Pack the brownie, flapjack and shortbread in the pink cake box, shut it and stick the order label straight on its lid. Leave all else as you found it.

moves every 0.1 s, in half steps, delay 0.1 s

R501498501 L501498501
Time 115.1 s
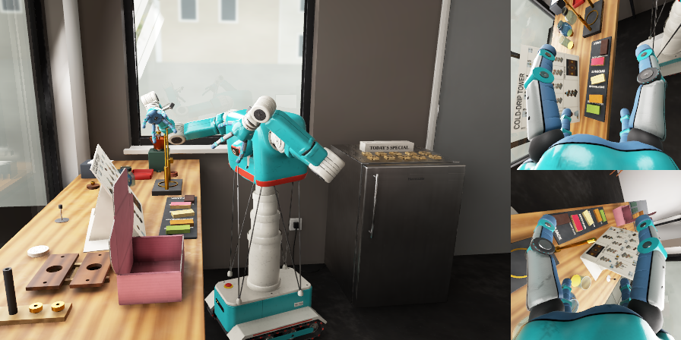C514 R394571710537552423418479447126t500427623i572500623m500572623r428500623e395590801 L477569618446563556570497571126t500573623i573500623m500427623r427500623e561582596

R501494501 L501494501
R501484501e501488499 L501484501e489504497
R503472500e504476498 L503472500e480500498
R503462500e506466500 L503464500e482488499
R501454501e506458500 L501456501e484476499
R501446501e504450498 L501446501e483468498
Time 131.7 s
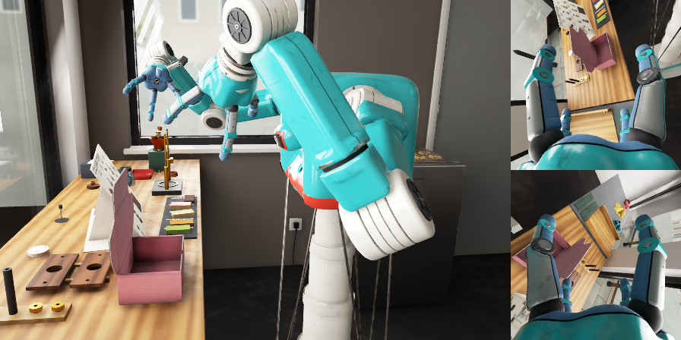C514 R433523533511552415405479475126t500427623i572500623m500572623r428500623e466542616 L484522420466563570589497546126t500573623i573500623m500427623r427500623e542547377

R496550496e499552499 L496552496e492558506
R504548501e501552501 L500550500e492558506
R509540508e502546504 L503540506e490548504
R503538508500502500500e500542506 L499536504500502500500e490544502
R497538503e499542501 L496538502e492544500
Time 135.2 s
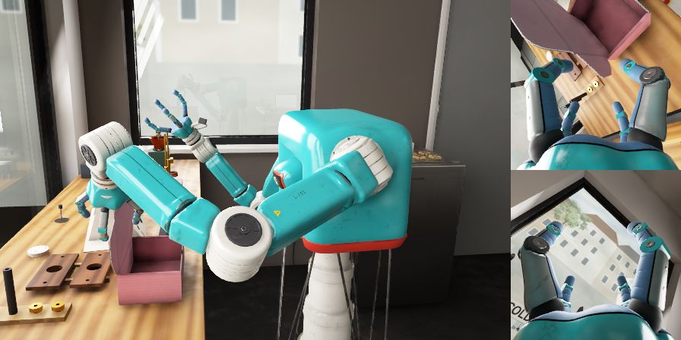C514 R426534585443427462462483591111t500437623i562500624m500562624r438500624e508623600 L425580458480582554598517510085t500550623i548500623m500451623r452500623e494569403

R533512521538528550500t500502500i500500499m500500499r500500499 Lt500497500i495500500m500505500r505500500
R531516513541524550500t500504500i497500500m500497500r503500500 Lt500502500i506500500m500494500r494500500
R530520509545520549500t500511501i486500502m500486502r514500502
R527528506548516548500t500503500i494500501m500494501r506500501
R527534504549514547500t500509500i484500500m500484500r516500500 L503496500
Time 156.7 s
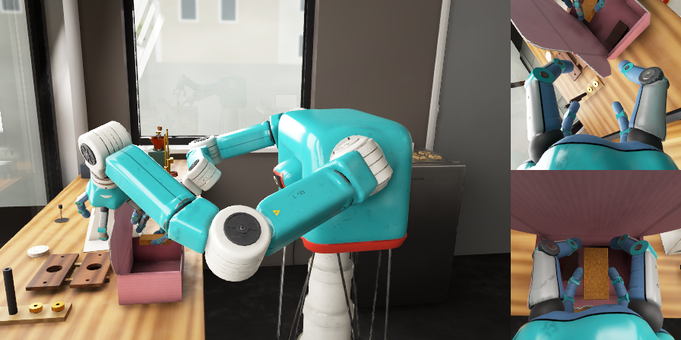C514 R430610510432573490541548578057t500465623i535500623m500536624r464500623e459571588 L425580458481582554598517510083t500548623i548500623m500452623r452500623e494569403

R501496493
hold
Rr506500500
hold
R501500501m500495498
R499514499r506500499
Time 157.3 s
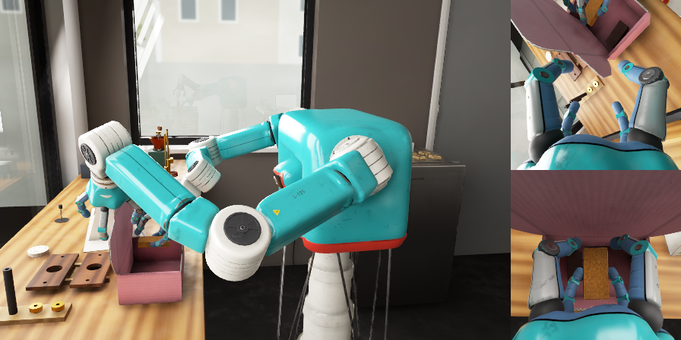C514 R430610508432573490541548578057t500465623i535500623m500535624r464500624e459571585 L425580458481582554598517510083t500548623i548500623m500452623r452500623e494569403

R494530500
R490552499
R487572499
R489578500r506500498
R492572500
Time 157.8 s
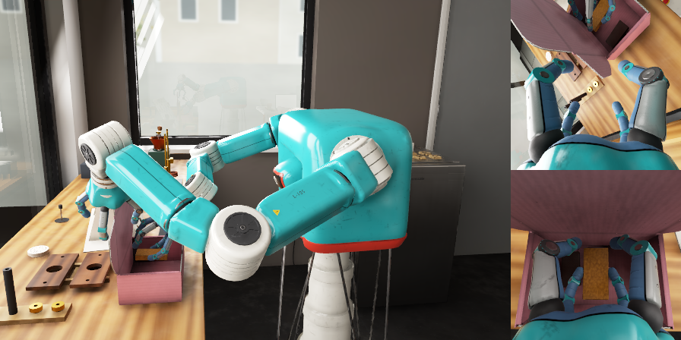C514 R427621508432573491541548578057t500465623i535500623m500535623r464500624e461576584 L425580458481582554598517510083t500548623i548500623m500452623r452500623e494569403

R496554499m500494499e515534495
R500536500t500496500i504500500m500498500r502500499
R501516501t500494500i506500500m500501500r499500499
Ri506500500m500502500r498500499
Rm500502500r496500500
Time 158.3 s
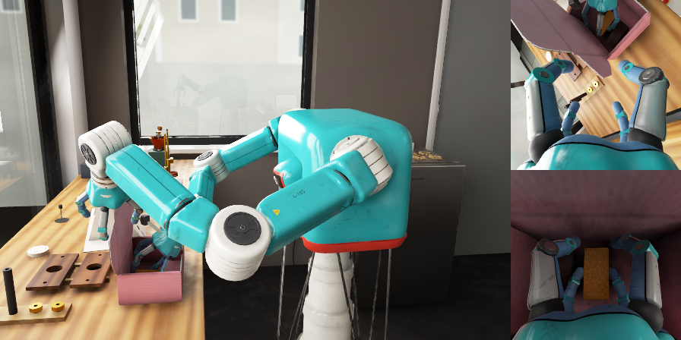C514 R426635508432573490541548578063t500461623i538500623m500537623r465500623e464583584 L425580458481582554598517510083t500548623i548500623m500452623r452500623e494569403

R501496499m500502499r496500500
Rr496500500
Rm500502500r496500500
R501494501
R501492501r499500501
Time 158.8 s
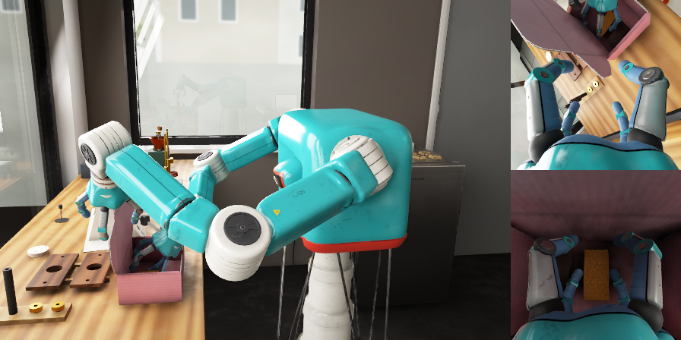C514 R426635508432573490541548578067t500459623i541500623m500540622r460500622e464583583 L425580458481582554598517510083t500548623i548500623m500452623r452500623e494569403

R501492501
R501490501
R503472500
R506448500t500498500i502500500m500502500r498500500
R516420501
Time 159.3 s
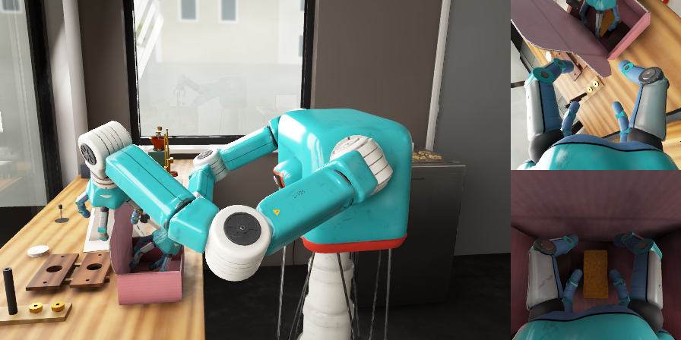C514 R426632508432573490541548578068t500459623i541500623m500541623r459500623e463581584 L425580458481582554598517510083t500548623i548500623m500452623r452500623e494569403

R524398507t500496500i504500500m500504500r496500500
R528398532
R524414562t500497500i503500500m500503500r497500500
R512446595500498500500e498478595
R502478616i502500500m500502500e511488619
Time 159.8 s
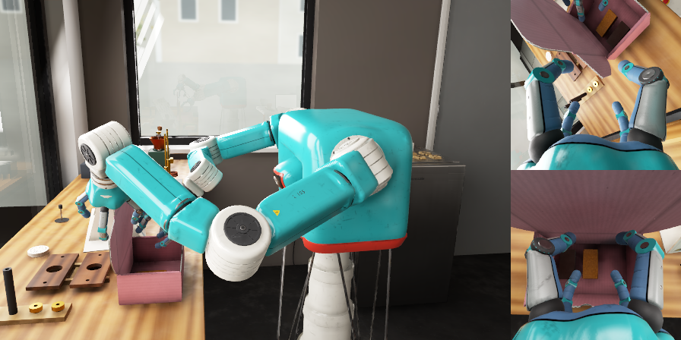C514 R431607517432573490540548578077t500455623i545500623m500545623r455500623e459569597 L425580458481582554598517510083t500548623i548500623m500452623r452500623e494569403

R497496627500498500500t500499500r499500500e525490632
R496498629500496500500t500499500r499500500e540484635
R497502627501494499500e552476633
R497504627500494500500e568472632
R496510629500494500500
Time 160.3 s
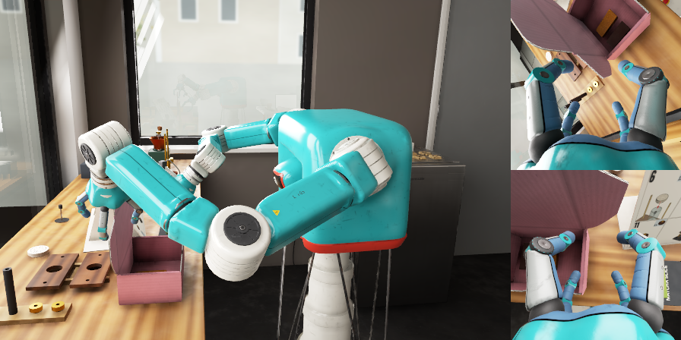C514 R431606547433573488537548579079t500454623i546500623m500546623r454500623e467566626 L425580458481582554598517510083t500548623i548500623m500452623r452500623e493569403

R497514627500492500500t500499500i501500500m500501500r499500500
R497516627500492500500
R497516627500492500500
R497516627500492500500
R499516629500490500500m500501500r499500500
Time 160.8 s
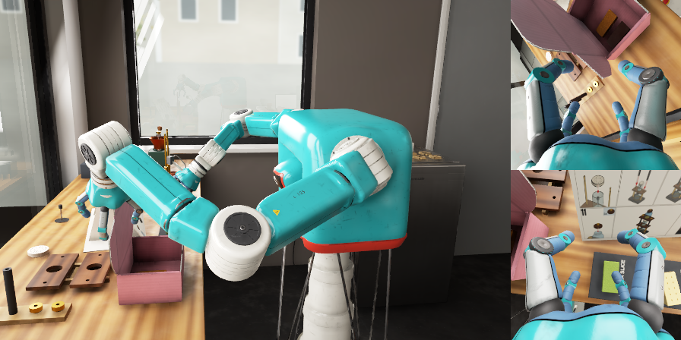C514 R430611581434573483532548582081t500453623i547500623m500547623r453500623e491553655 L425580458481582554598517510083t500548623i548500623m500452623r452500623e493569403

R498516626500490500500
R497516622500492500500
R498512598500494500500
R499508574500494500500
R499508562500494500500
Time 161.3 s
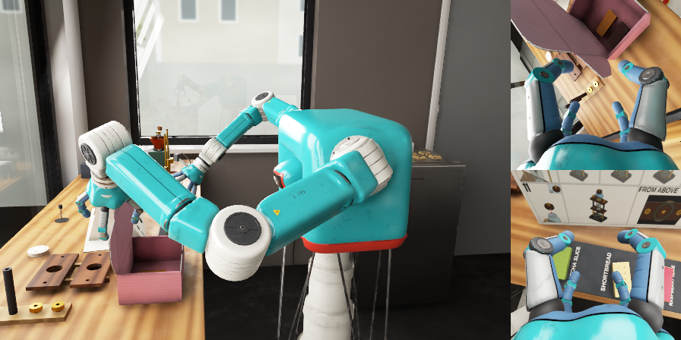C514 R429615613435573478525548584081t500453623i547500623m500547623r453500623e511539664 L425580458481582554598517510083t500548623i548500623m500452623r452500623e493569403

R498506557501496501500
R500504547501496501500e496474493
R499502538e490468490
R499498530500498500500e491474492
R503500517
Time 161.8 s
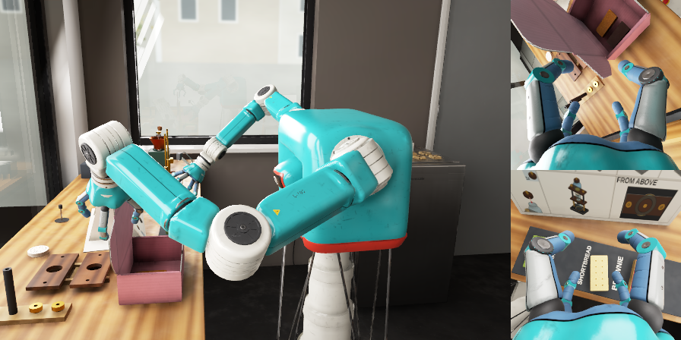C514 R428617627436573475521548585081t500453623i547500623m500547623r453500623e512531663 L425580458481582554598517510083t500548623i548500623m500452623r452500623e494569403

hold
hold
hold
hold
R501514499
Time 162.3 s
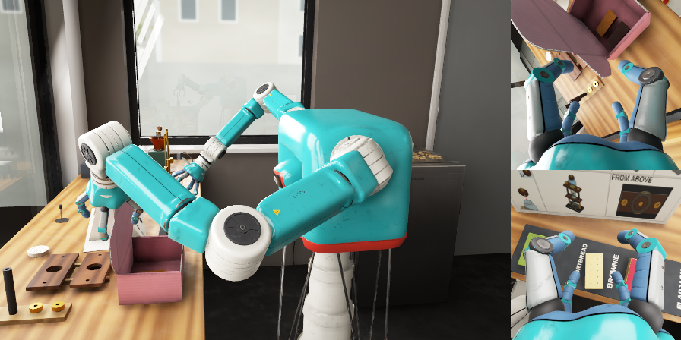C514 R428618628436573475521548585081t500453623i547500623m500547623r453500623e512531663 L425580458481582554598517510083t500548623i548500623m500452623r452500623e494569403

R501534496
R500550494
R498554496500502500500
R500546497
R500534500
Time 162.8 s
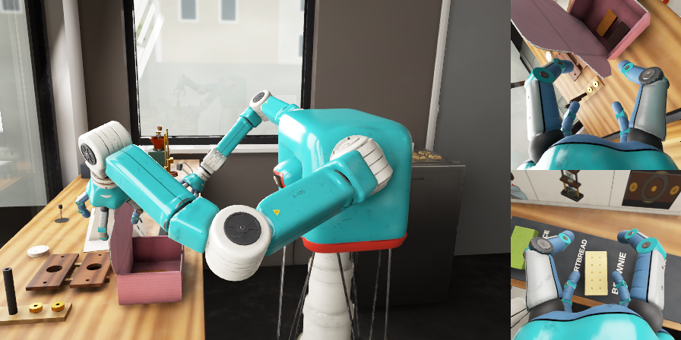C514 R428629627436573476522548585081t500453623i547500623m500547623r453500623e509539663 L425580458481582554598517510083t500548623i548500623m500452623r452500623e494569403

R500518500
hold
R501496499
hold
Rt500504500i496500500m500496500r504500500
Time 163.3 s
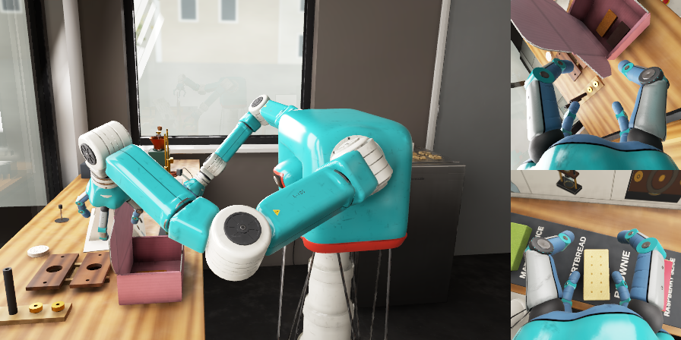C514 R428632627436573476522548585081t500453623i547500623m500547623r453500623e508543663 L425580458481582554598517510083t500548623i548500623m500452623r452500623e494569403

R501500501t500512500i488500500m500488500r512500500
Rt500503500i495500500m500495500r505500500
R501500499t500502500
R501500499t500504500i495500500m500495500r505500500
R500502500t500505499i494500499r506500499
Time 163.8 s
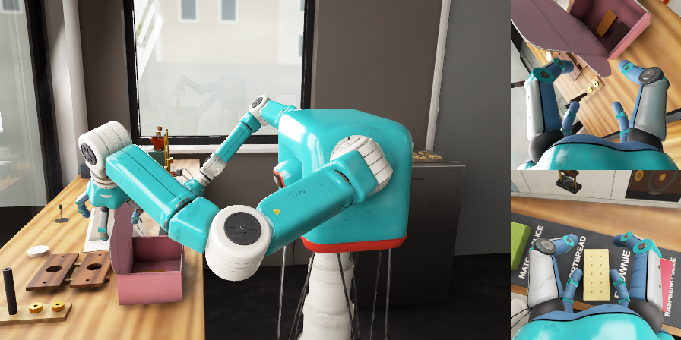C514 R428633627436573476522548585069t500459623i541500623m500541623r459500623e508543663 L425580458481582554598517510083t500548623i548500623m500452623r452500623e494569403

R500502500t500503500i497500500m500497500r503500500
Rt500502500i498500500m500497500r503500500
R503500500t500503499i496500499m500495499r505500499
Rt500503499i496500499
Rm500496499r504500499
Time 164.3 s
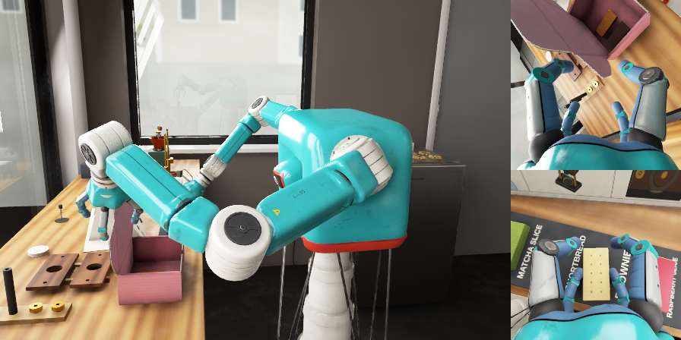C514 R428634627436573476522548585059t500465623i534500623m500537623r464500623e508544663 L425580458481582554598517510083t500548623i548500623m500452623r452500623e494569403

R500498500i499500500
R500494500t500499501i502500501m500498500r501500500
R501474501
R501450499
R501422490m500497500r503500500
R500406480500502500500m500496500
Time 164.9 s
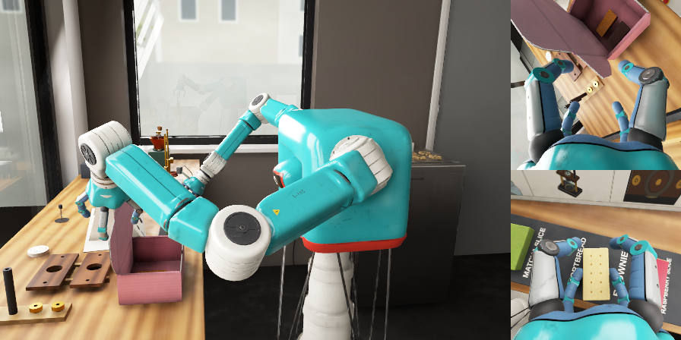C514 R428629627436573476522548585059t500465623i535500623m500538623r463500623e509540663 L425580458481582554598517510083t500548623i548500623m500452623r452500623e494569403

R502422446500504500500
R505454402500506500500m500495500r504500500
R506474375500508500500
R506480370500510500500r505500500e427522472
R504482368499510501500m500495499
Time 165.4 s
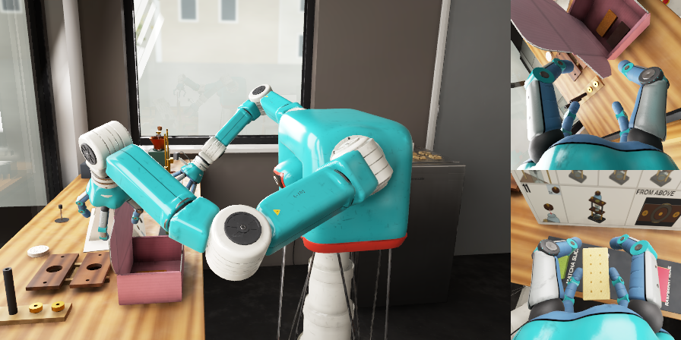C514 R429613605435573479527547584058t500465623i535500623m500536624r463500624e502535659 L425580458481582554598517510083t500548623i548500623m500452623r452500623e493569403

R504484371499510501500
R506484370500510500500r506500499
R506484370500510500500m500495499
R506484370500510500500
R506486370500510500500r506500498
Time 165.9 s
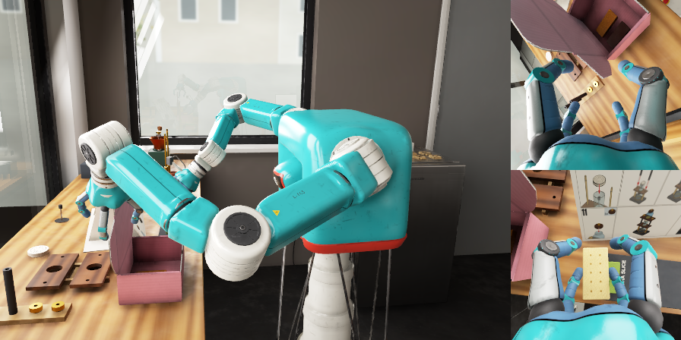C514 R430610573434573484534548581058t500465623i535500623m500536624r463500624e480541646 L425580458481582554598517510083t500548623i548500623m500452623r452500623e493569403

R503490370500510500500m500494498r507500498
R499494371500512500500
R496498374499514501500
R493500377499514501500
R494502400500512500500m500493499
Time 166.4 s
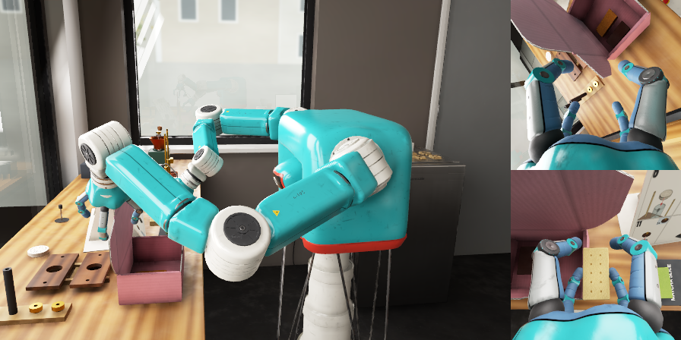C514 R429609536432573492543548576058t500465623i535500623m500536623r464500623e457550605 L424580458481582554598517510083t500548623i548500623m500452623r452500623e493569403

R496502429500508500500r507500498
R498500462
R501498487
Rm500492499
R503498500500500500500r507500499
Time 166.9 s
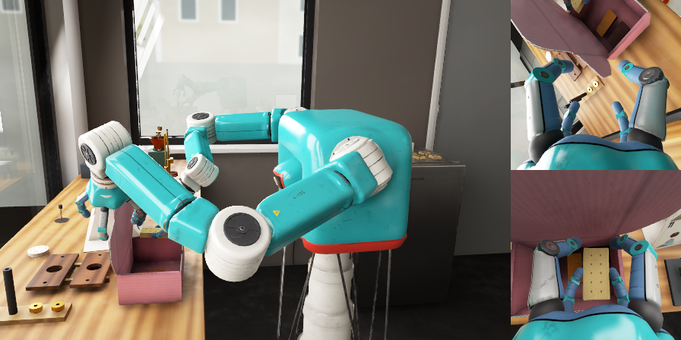C514 R428610523432573496547548574059t500465623i535500623m500537623r464500623e456552594 L425580458481582554598517510083t500548623i548500623m500452623r452500623e493569403

hold
hold
Rm500492498
Rr508500499
R500508500m500491498
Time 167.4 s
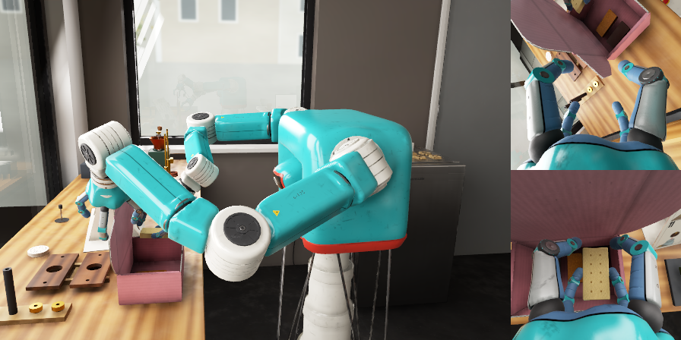C514 R428610523432573496547548574058t500465623i535500623m500536623r464500623e456552594 L425580458481582554598517510083t500548623i548500623m500452623r452500623e493569403

R497524500
R493548499e504538496
R489568497r509500498
R489578497
R490576499
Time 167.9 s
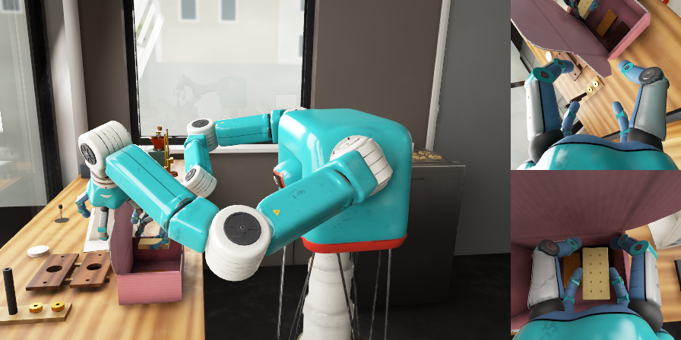C514 R426620522432573496548548574058t500465623i535500623m500536623r464500623e457559593 L425580458481582554598517510083t500548623i548500623m500452623r452500623e494569403

R494562500r509500498
R497542500t500498500i502500500m500493498r508500498
R500520500t500494500i507500500m500498499r503500499
Ri506500500m500499499r501500499
Rm500499499r499500499
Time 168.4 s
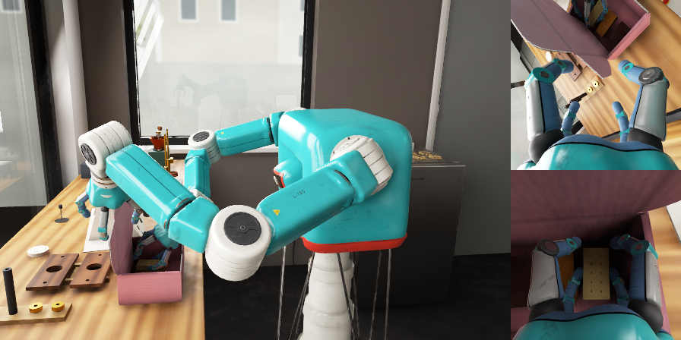C514 R424634522432573496547548574063t500461623i538500623m500538623r465500623e458567591 L425580458481582554598517510083t500548623i548500623m500452623r452500623e494569403

Rr498500500
Rm500498499r496500500
Rr495500501
R503500503m500498500r494500501
R503498503m500499500r493500501
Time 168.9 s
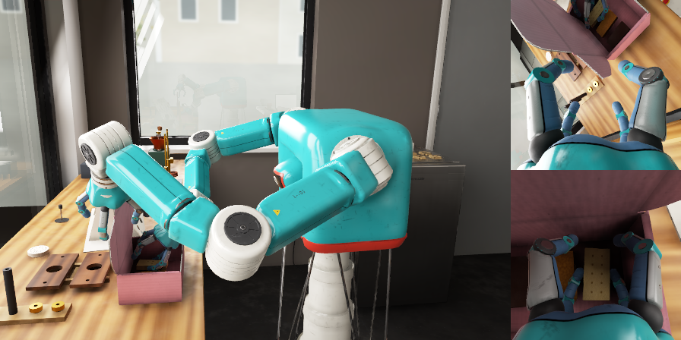C514 R424634522432573496548548573067t500459623i541500623m500539622r465500622e458567591 L425580458481582554598517510083t500548623i548500623m500452623r452500623e494569403

R503498503r493500501
R503496503r492500500
R504480501501500501500m500500501r492500500
R507456498t500499500i501500500m500502500r492500500
R513422498t500498500i503500500m500504500r496500500
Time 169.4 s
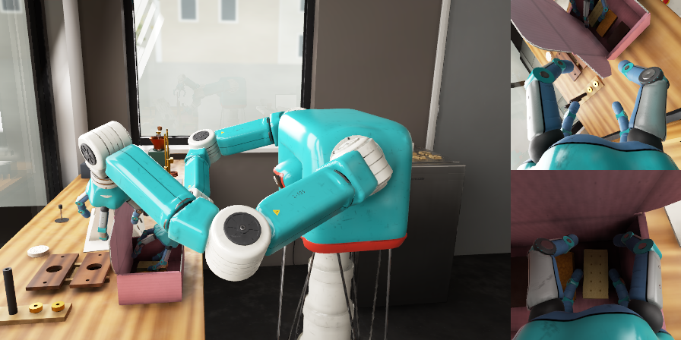C514 R424632522432573496548548574067t500459623i541500623m500539623r457500623e458565591 L424580458481582554598517510083t500548623i548500623m500452623r452500623e494569403

R524394501i502500500r501500500
R533378504t500497500i503500500m500504500r501500500
R534380505
R527410504497498503500i502500500
R516454504489492506500t500499500i502500500r499500500
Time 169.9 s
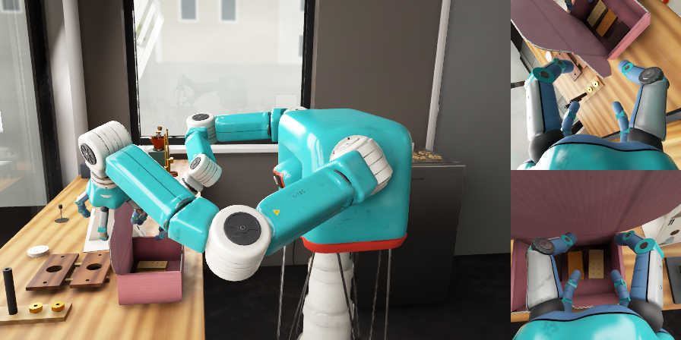C514 R430606523431573496547548574074t500456623i543500623m500544623r456500623e456551594 L425580458481582554598517510083t500548623i548500623m500452623r452500623e494569403

R507476501479482513500m500501500
R506474500471472522500
R508466500468462528500
R511462500468456533500t500499500m500501500r499500500
R513458501474452539500
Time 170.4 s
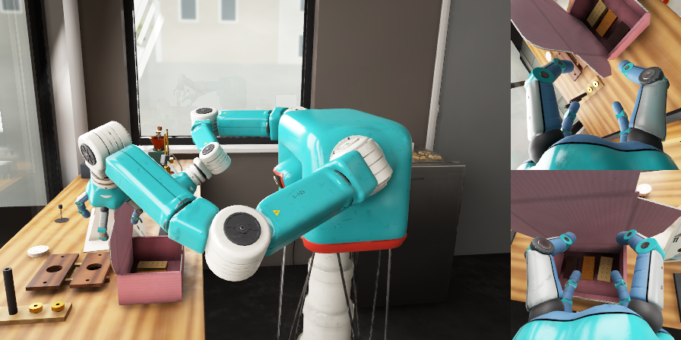C514 R433595522425555463519571568076t500455623i545500623m500545623r455500623e459550613 L425580458481582554598517510083t500548623i548500623m500452623r452500623e494569403

R513456504480450541500
R513458510487450543500
R513460512492450543500t500499500i501500500m500501500r499500500
R513462515497448541500
R509466520499446538500i502500500m500502500r499500500
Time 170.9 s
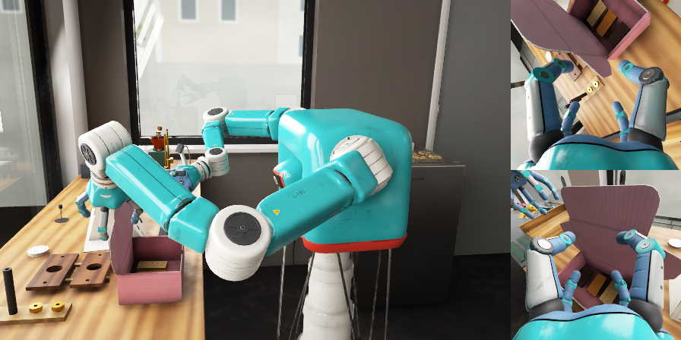C514 R435585523434523428467577554077t500454623i545500623m500545623r454500623e467552630 L425580458481582554598517510083t500548623i548500623m500452623r452500623e494569403

R506472523501448528500
R502478524502454518500i501500500
R499482524503458514500t500499500i501500500r499500500
R491484527506456517500e537596516
R484482534509452522500
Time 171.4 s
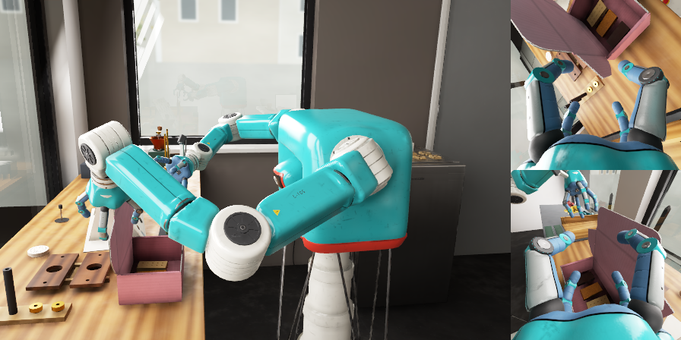C514 R437578528468510406430565531080t500454623i547500623m500547623r454500623e480560644 L425580458481582554598517510083t500548623i548500623m500452623r452500623e494569403

R481482537512454531500
R477490536521460542500r499500500
R474500533529466547500
R471506530536472549500
R465510533541476547500
